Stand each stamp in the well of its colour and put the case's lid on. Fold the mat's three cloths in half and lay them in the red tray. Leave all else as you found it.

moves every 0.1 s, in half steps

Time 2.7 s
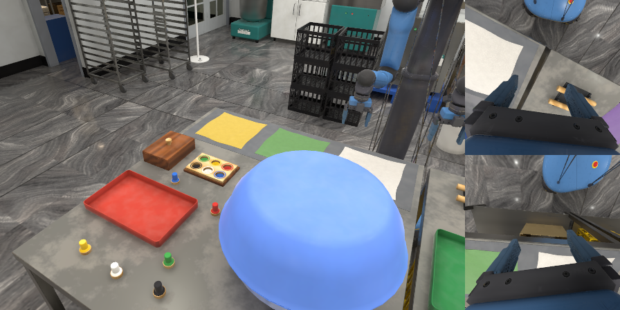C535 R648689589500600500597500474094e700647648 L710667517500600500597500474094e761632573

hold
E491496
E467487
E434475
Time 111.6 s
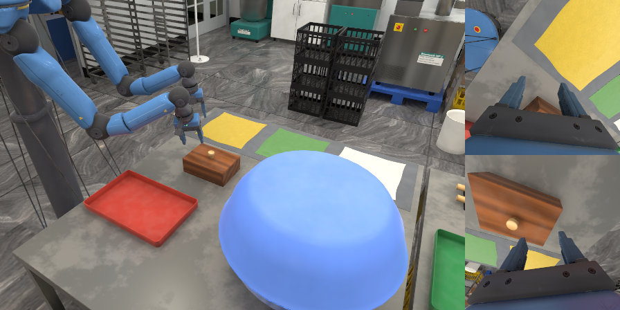C535 R460676528514596524401513502063e377647506 L459677581514599499599486503066e377647600

R494500502500498500500 L506498486502512501497
R496500501 L502498493500506500497
L502498499500502500497
L500500500500500500497
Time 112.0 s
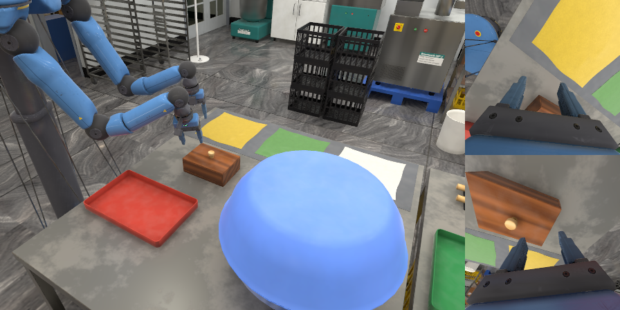C535 R459676528513596524401513502063e377647506 L460677580513599500599487499063e379646599

hold
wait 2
B500502499
B501507496
B503514492
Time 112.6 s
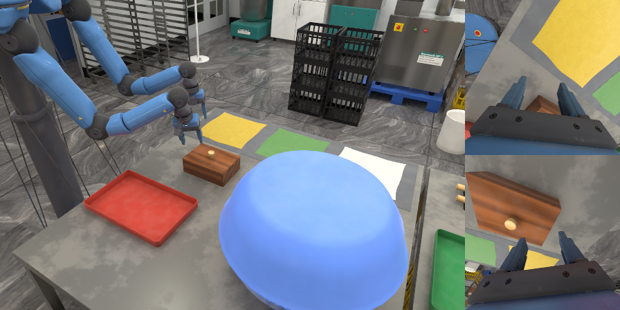C535 R459676528513596524401513502063e377647507 L460677580514599500599486499063e379646600

B504522488
B506530485
B507536481
B508542477
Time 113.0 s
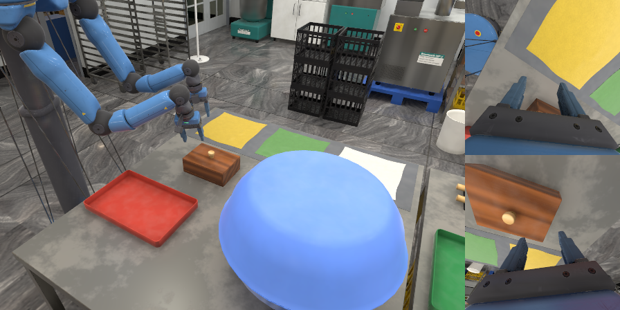C535 R461676534515596523401513507063e377647516 L464677586514599499599486494063e384646609

B509548474
B511553471
B512557469
B513560467
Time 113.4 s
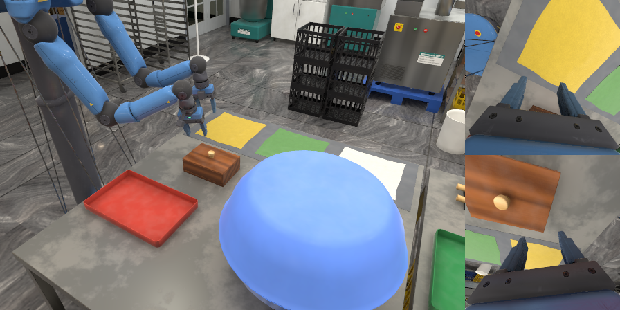C535 R463676544517596522402513516063e379647534 L471677596513599498598486485063e394646626

B514564465
B514566464
B514568463
B515568463
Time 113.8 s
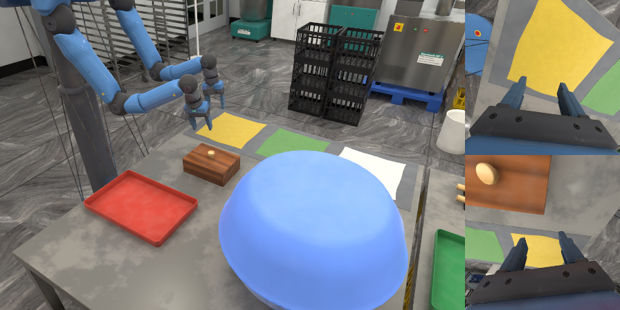C535 R469676557519596520405513527063e383647557 L482677607513599496596486474063e408646646

B515568463
B514567463
L502500499 B514565464
B513562466
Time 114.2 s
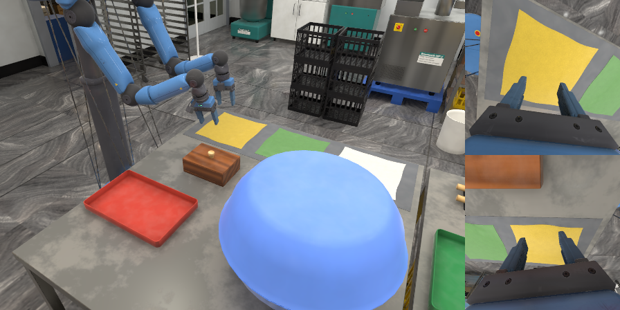C535 R474676568521596518408513536063e390647579 L493677617513599495593486465063e426646664

B512559468
B511555470
B510550472
B509544475
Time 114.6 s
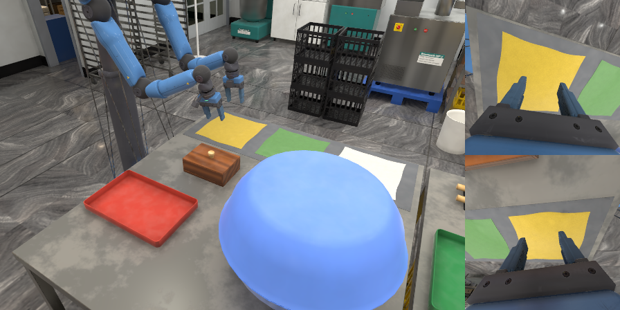C535 R482676579523596515412513546063e398647596 L506677626512599494588486455063e441646678

B508539479
B507533482
B505525486
B503518490
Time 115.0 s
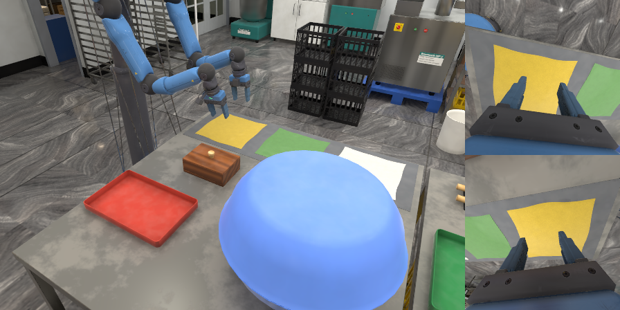C535 R487676585523596514415513551063e404647606 L513677629511599493586487450063e451646686

B501511494
hold
hold
hold
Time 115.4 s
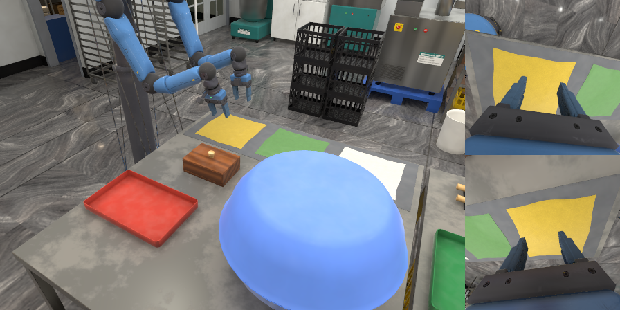C535 R487676586524596514415513552063e404647608 L514677630511599493585486449063e453646687

hold
hold
hold
hold
